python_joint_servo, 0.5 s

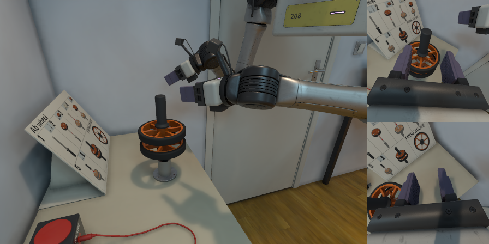R joints 2 8 -10 124 -43 -91 -130, 451 -327 324, 53 -68 -50, -79 -61 0, 36. L joints 42 18 -57 84 -76 35 -62, 551 -78 340, 16 -97 -20, -99 -16 0, 54. Torso joints 525. Base. Camera 879 304 475, -56 -72 -40, -79 61 -1
right.servo_j([0.032, 0.143, -0.179, 2.173, -0.753, -1.589, -2.269])
right.gripper.move(0.036)
left.servo_j([0.733, 0.313, -0.989, 1.468, -1.324, 0.614, -1.088])
left.gripper.move(0.054)
torso.move(0.525)
base.move(0.000, 0.000, 0.000)

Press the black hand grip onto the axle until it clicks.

right.servo_j([0.032, 0.143, -0.180, 2.172, -0.754, -1.589, -2.268])
left.servo_j([0.733, 0.317, -0.984, 1.472, -1.318, 0.619, -1.092])
